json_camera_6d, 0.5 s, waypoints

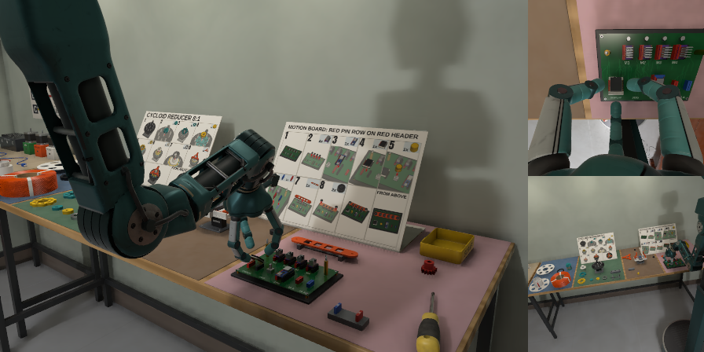R -19 152 880, 12 92 37, 38 30 -87, 39, tips 0 -28 152, 24 14 152, -24 14 152. Base. Camera 414, -2 -97 -24
{"arm": {"position": [-0.019, 0.152, 0.880], "rotation": [0.916, -0.249, 0.314, 0.381, 0.300, -0.875], "gripper": 0.039, "thumb": [0.000, -0.028, 0.152], "index": [0.024, 0.014, 0.152], "middle": [-0.024, 0.014, 0.152]}, "base": [0.000, 0.000, 0.000]}

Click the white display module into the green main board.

{"arm": {"position": [-0.019, 0.150, 0.880], "rotation": [0.927, -0.109, 0.359, 0.375, 0.221, -0.900], "gripper": 0.039, "thumb": [0.000, -0.027, 0.152], "index": [0.024, 0.013, 0.152], "middle": [-0.024, 0.014, 0.152]}, "base": [0.000, 0.000, 0.000]}
